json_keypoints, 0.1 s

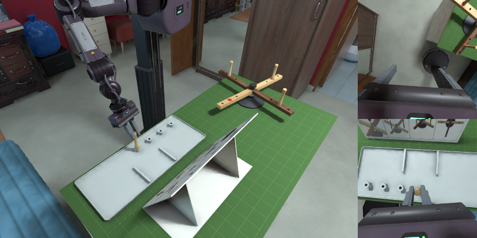R 238 -592 102, 42 -3 -91, -8 -100 0, 17. L 338 404 361, 0 0 -100, 0 -100 0, 110. Base. Camera 711 -1063 761, -37 65 -67, 87 49 0
{"right": {"points": [187.4, -588.5, 211.3, 239.1, -574.1, 102.4, 236.3, -610.6, 102.4]}, "left": {"points": [337.9, 403.8, 480.9, 337.5, 338.7, 361.0, 337.7, 468.7, 360.9]}, "base": [0.0, 0.0, 0.000]}

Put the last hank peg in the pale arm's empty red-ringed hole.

{"right": {"points": [186.9, -588.5, 213.5, 238.1, -582.3, 104.7, 236.5, -602.7, 104.7]}, "left": {"points": [338.0, 403.9, 480.8, 337.7, 338.8, 360.9, 337.9, 468.8, 360.7]}, "base": [-0.1, 0.0, 0.000]}
